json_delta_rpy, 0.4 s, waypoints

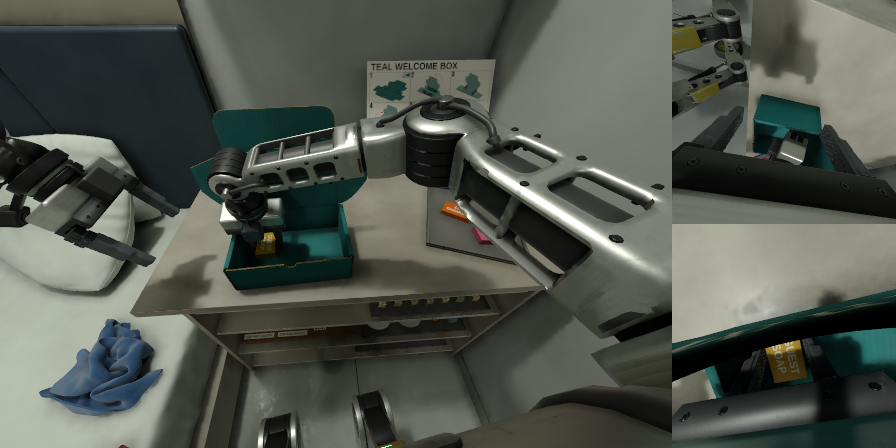R 476 75 20, 21 -2 -98, -8 -100 0, 48. L 427 228 133, -3 -50 -87, 100 -6 0, 100. Base. Head -11 46. Camera 119 -16 414, 68 -14 -72, -20 -98 0

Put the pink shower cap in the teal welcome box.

{"right": {"position": {"x": -0.8, "y": -1.3, "z": 57.6}, "rotation": {"roll": 0.1, "pitch": 0.0, "yaw": -0.2}}, "left": {"position": {"x": -0.3, "y": -0.3, "z": -0.3}}, "head": {"pan": 0.1, "tilt": 0.0}}
